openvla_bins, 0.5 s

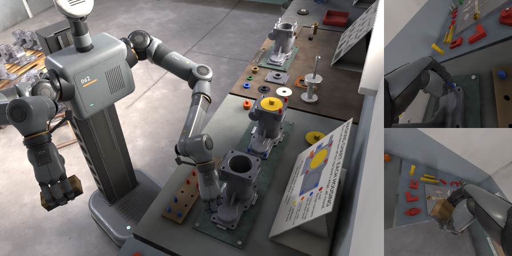R -329 161 840, 6 74 67, 41 59 -69, 42, tips 16 15 124, 26 73 125, 6 73 124, -15 73 121. L 65 273 1113, 20 77 61, -12 -60 79, 3, tips 17 -37 123, 24 -57 124, 6 -57 124, -14 -43 56. Base. Camera 1040, -7 -74 -67

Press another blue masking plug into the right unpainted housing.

128 128 128 128 128 128 71 128 128 128 128 128 128 128 128 128 128 128 128 133 140 135 128 128 128 0 128 128 128 128 128 128 128 128 128 128 128 128 128 128 128
